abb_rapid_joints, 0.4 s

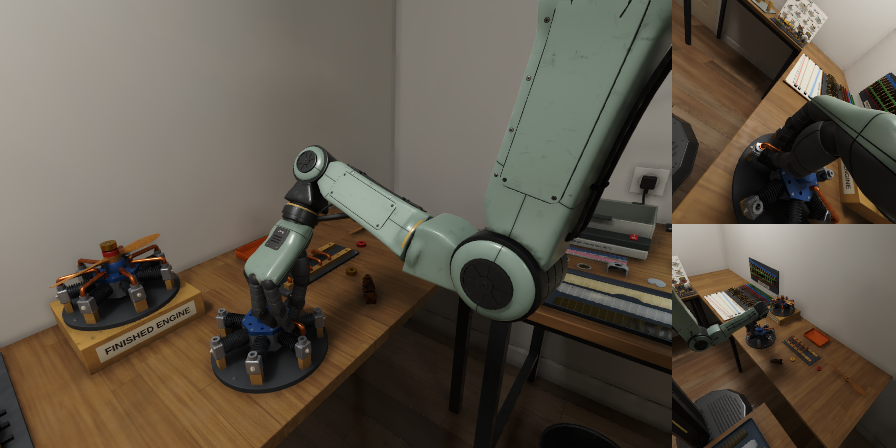R joints 7 4 103 39 -108 -85, 460 72 101, 0 0 -100, 1 100 0, 3, tips 19 42 148, 32 63 150, 8 65 150, -13 52 67. Torso joints 734. Base. Camera 52 380 475, 62 -68 -38, -75 -66 -5
MoveAbsJ [7.3,3.9,103.3,38.8,-107.9,-84.9], vmax, fine, tool0;
g_MoveTo 2.9;
Set_thumb [19.3,42.2,148.0];
Set_index [31.7,63.2,150.0];
Set_middle [7.7,65.2,149.7];
Set_ring [-13.4,51.9,67.0];
Set_torso [734.4];
Set_base [0.0,0.0,0.0];

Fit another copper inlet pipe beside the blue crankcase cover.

MoveAbsJ [10.1,2.8,102.6,43.1,-105.4,-83.9], vmax, fine, tool0;
g_MoveTo 0.0;
Set_thumb [22.9,61.2,141.2];
Set_index [28.6,52.3,145.5];
Set_middle [7.3,57.0,145.4];
Set_ring [-13.4,51.9,66.9];
